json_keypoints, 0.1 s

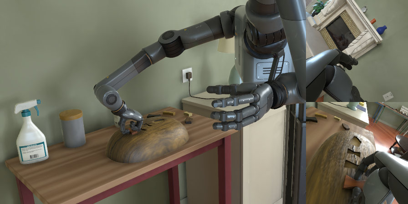R 553 -136 88, 13 -16 -98, -87 -49 -3, 7, tips 16 29 108, 25 60 110, 6 45 63, -14 42 56. L 236 511 421, 100 5 3, 5 -100 7, 96, tips 17 13 122, 29 -106 123, 6 -107 125, -18 -107 121. Base. Camera 272 1251 649, 12 -95 -29, -99 -11 -7
{"right": {"points": [537.7, -116.4, 205.6, 564.9, -129.2, 88.7, 541.4, -142.5, 87.8], "thumb": [16.0, 28.6, 107.7], "index": [25.1, 59.5, 109.6], "middle": [5.6, 44.8, 63.5], "ring": [-13.5, 42.4, 56.3]}, "left": {"points": [116.5, 504.2, 417.2, 239.2, 452.8, 424.8, 233.3, 568.3, 416.6], "thumb": [16.8, 12.7, 121.9], "index": [29.1, -106.0, 123.5], "middle": [5.6, -106.9, 124.6], "ring": [-18.0, -107.0, 121.0]}, "base": [0.0, 0.0, 0.000]}

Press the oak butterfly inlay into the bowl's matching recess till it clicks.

{"right": {"points": [537.8, -116.3, 206.5, 565.7, -128.7, 89.6, 540.9, -142.8, 88.7], "thumb": [17.0, 28.6, 107.7], "index": [24.9, 63.1, 109.6], "middle": [5.6, 43.8, 70.5], "ring": [-13.5, 40.4, 62.3]}, "left": {"points": [116.5, 504.0, 417.1, 239.2, 452.6, 424.7, 233.3, 568.2, 416.6]}}
